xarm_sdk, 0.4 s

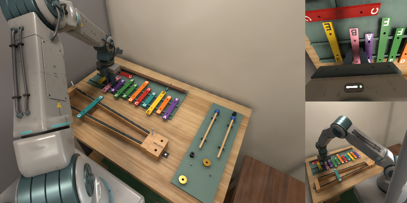R 530 323 843, -1 0 -100, 3 -100 0, 20. Camera 67 -213 1436, 58 36 -73, 53 -85 1
arm.set_servo_cartesian([530.1, 322.8, 842.9, 179.8, 0.5, 1.9])
arm.set_gripper_position(156)

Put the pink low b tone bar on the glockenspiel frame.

arm.set_servo_cartesian([530.1, 323.1, 855.8, 179.8, 0.5, 1.9])
arm.set_gripper_position(101)
